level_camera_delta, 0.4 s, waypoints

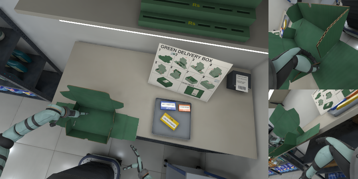R -37 1019 -65, -94 17 29, 32 17 93, 81, tips 11 -25 96, 20 107 95, 4 110 99. L -369 985 198, -27 91 32, -95 -31 8, 35, tips 14 -32 105, 18 -42 100, 4 -117 96. Base. Camera 1861, 1 94 34, 100 -1 0

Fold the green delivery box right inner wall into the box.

R507494540500500500500t500499499i500499500m500500500 L499504501499500502484t502486495i499513491m500500500 B500499501
